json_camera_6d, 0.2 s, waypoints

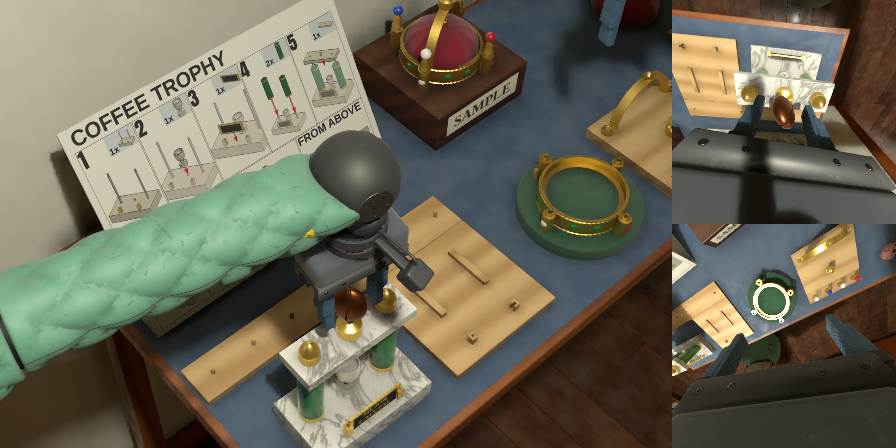R 383 -250 1280, 0 63 78, 90 -34 28, 110. L 16 87 1141, -1 63 78, -84 42 -34, 53. Camera 1935, 0 -63 -78
{"right": {"position": [0.383, -0.250, 1.280], "rotation": [-0.440, -0.699, 0.563, 0.898, -0.341, 0.279], "gripper": 0.110}, "left": {"position": [0.016, 0.087, 1.141], "rotation": [0.540, 0.657, -0.526, -0.842, 0.416, -0.344], "gripper": 0.053}}

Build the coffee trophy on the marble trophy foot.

{"right": {"position": [0.383, -0.250, 1.280], "rotation": [-0.441, -0.700, 0.562, 0.898, -0.342, 0.278], "gripper": 0.110}, "left": {"position": [0.016, 0.086, 1.141], "rotation": [0.880, 0.375, -0.290, -0.474, 0.686, -0.552], "gripper": 0.053}}
